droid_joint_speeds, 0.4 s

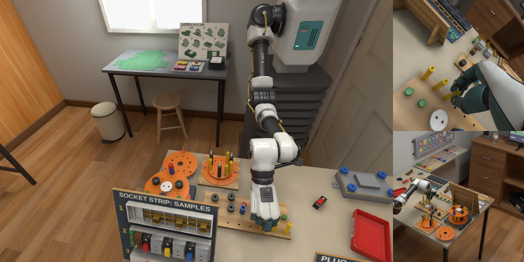R joints 40 -1 62 2 -64 -4, 655 -216 70, 0 0 -100, 100 8 0, 3, tips 15 38 124, 24 56 126, 7 56 125, -10 40 60, -21 40 55. Torso joints 387. Base. Camera 954 -385 685, -76 -7 -65, -6 100 -4

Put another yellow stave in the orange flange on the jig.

[-0.05, 0.05, 0.42, 0.08, -0.38, -0.05, 1.00, 0.000, 0.000, 0.000, 0.000, 0.000, 0.000, 0.000, 0.000, 0.000, 0.000, 0.000, -0.003, -0.001, 0.000, -0.004, 0.000, 0.000, 0.000, 0.000]
